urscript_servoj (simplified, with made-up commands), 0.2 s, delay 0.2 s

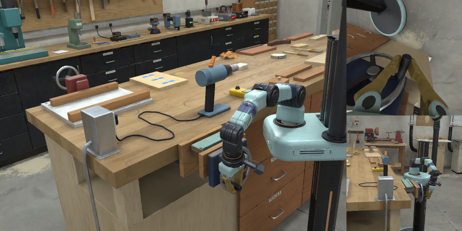R joints -54 65 49 -7 80 100, 289 271 806, -6 -27 -96, 69 69 -23, 15. Torso joints 653. Camera 368 1187 1425, 10 -92 -37, -99 -8 -7
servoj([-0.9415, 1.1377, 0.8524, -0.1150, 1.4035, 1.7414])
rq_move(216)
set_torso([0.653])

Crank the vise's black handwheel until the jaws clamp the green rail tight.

servoj([-0.9552, 0.7739, 1.2193, -0.1159, 1.3961, 1.7550])
rq_move(220)
